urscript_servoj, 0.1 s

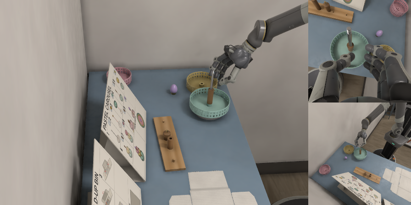R joints 38 12 13 119 36 39 -17, 603 -129 156, 53 24 -82, 55 -82 12, 26, tips 0 -26 176, 30 24 178, 0 24 178, -30 24 178. Torso joints 693. Base. Camera 351 1480 1245, 26 -75 -61, -94 -34 1
servoj([0.6673, 0.2140, 0.2319, 2.0744, 0.6237, 0.6844, -0.3021])
rq_move(211)
set_thumb([0.000, -0.026, 0.176])
set_index([0.030, 0.024, 0.178])
set_middle([0.000, 0.024, 0.178])
set_ring([-0.030, 0.024, 0.178])
set_torso([0.693])
set_base([0.000, 0.000, 0.0000])

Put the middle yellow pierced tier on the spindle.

servoj([0.6073, 0.2603, 0.1810, 1.9691, 0.3731, 0.7431, -0.2093])
rq_move(220)
set_thumb([0.000, -0.021, 0.174])
set_index([0.030, 0.022, 0.177])
set_middle([0.000, 0.021, 0.177])
set_ring([-0.030, 0.022, 0.177])
